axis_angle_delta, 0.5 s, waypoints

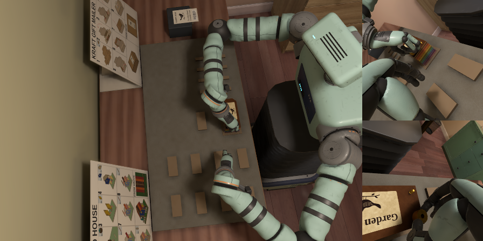R 384 27 72, 7 -8 -99, -62 78 -11, 6, tips 15 25 90, 15 51 92, 6 37 58. L 424 202 114, 0 0 -100, 20 98 0, 71, tips 13 2 104, 18 -81 105, 3 -81 105. Base. Camera 561 431 1248, 1 -36 -93, -99 11 -5

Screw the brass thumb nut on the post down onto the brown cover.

right position: 0.0 -0.2 0.0; rotation: 0.01 0.00 -1.00 61.2; gripper: 0.0; thumb: 0.1 0.6 -0.2; index: 0.1 -0.6 -0.3; middle: 0.0 0.0 -0.4
left position: 0.0 0.0 0.0; gripper: 7.1; thumb: 0.0 0.0 0.0; index: 0.0 0.0 0.0; middle: 0.0 0.0 0.0
base: 0.0 0.0 0.0
